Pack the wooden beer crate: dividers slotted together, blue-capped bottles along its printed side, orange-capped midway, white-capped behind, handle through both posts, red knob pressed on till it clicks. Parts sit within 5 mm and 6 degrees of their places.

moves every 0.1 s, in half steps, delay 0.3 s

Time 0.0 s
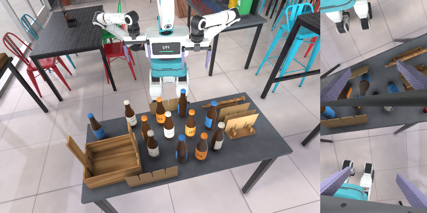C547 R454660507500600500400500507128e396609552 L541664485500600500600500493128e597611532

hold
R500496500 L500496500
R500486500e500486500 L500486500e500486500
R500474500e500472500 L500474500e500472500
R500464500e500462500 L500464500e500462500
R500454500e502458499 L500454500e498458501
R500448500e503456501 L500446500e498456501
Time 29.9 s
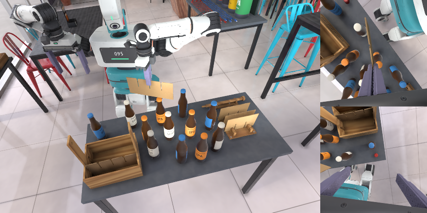C547 R386622432500600500401500513128e331571477 L473648431500600501532499595002e547585451

R502500499 B500500489
R502500499 L503500501
hold
hold
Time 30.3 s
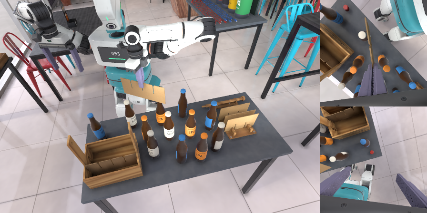C547 R379622437500600500403500522128e328571490 L465648428500600500542500591002e540585438

hold
L481502480500492500500
L460504457500484500500
L442508440501478497500
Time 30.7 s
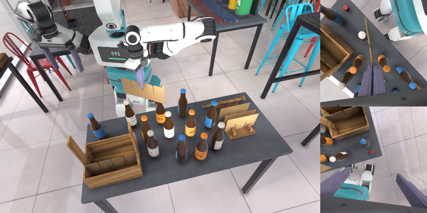C547 R379622437500600500403500522128e328571490 L465648429500600500542500591002e540585438

L433508431499474498500e424478465
L431508425497474499500e420482467
L430508424497474499500e418490467
L427510423498472501500e414498467
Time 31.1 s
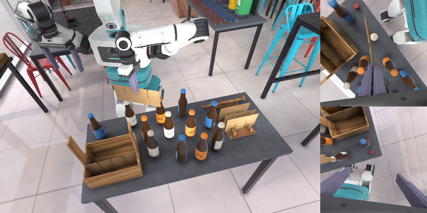C547 R379622437500600500403500522128e328571490 L456649419502600502529498596002e531582433

L427514423497472499500e415504469
L431524425497472499500e413512470
L434534428497474499500e416522471
L438546431497476499500e419532474
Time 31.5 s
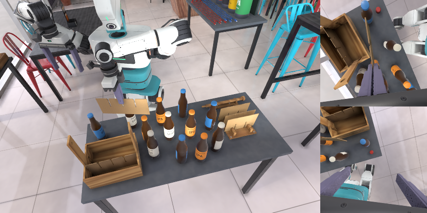C547 R379622437500600500403500522128e328571490 L440651402502600502509498600002e512580426

L440556434497476499500e422540475
L446564438497478499500e428546478
L455568442498482501500e436550481
L475568455498488501500
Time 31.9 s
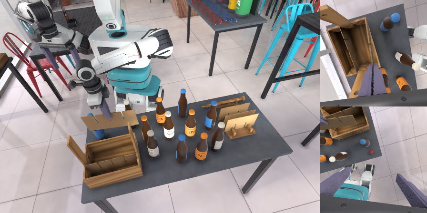C547 R379622437500600500403500522128e328571490 L426659387504600502489498599002e493585419

L493562468
L501550479
L503536487498500501500
L503518492
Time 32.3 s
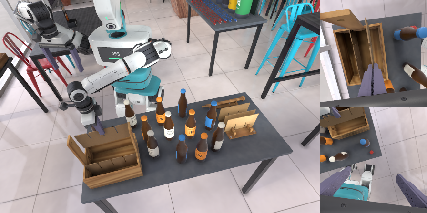C547 R379622437500600500403500522128e328571490 L418674376504600502478499597002e479596415

hold
hold
hold
L502504499
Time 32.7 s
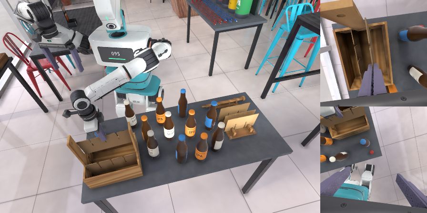C547 R379622437500600500403500522128e328571490 L418680373504600501478500598002e478600413

L506508499
L506512499
L500514500
L496512500
L493510499
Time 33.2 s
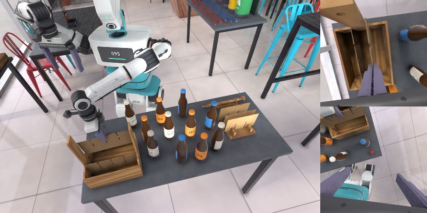C547 R379622437500600500403500522128e328571490 L419681373504600501478500598002e479600412

L496510500
L498512501
L502516499
L503518501
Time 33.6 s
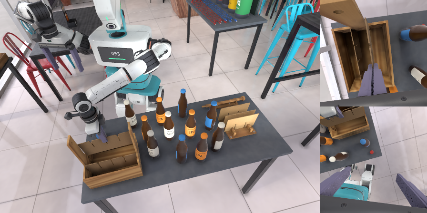C547 R379622437500600500403500522128e328571490 L418684373504600501478500598002e478602412

L503518501
L500516500
L500514500
L501514502
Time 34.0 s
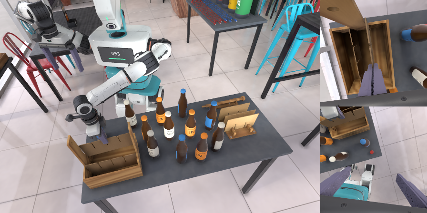C547 R379622437500600500403500522128e328571490 L418687373504600501478500598002e478603411

L501516502
L500516500
L500510500
hold
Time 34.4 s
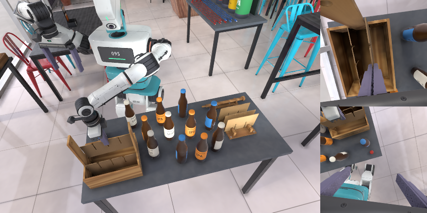C547 R379622437500600500403500522128e328571490 L419690373504600501478500597002e478605411

hold
hold
L501522502501500502500
L503546501499500503500
